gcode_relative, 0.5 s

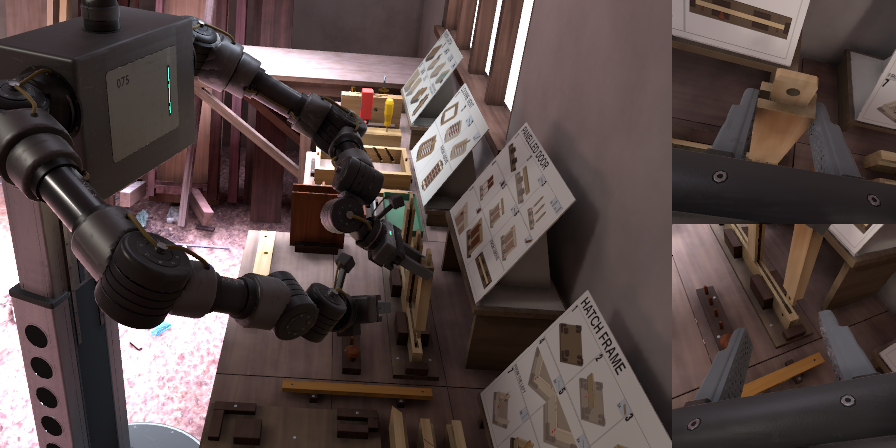R 608 -8 249, 19 87 -46, 93 -1 37, 56. L 665 177 250, 81 29 -51, 36 -93 4, 41. Base. Camera 878 -1045 1015, -28 83 -49, 93 36 7

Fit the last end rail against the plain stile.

T2 G91 G1 X2.2 Y-1.8 Z-10.1 A0.8 B0.4 C-0.1 S31.5
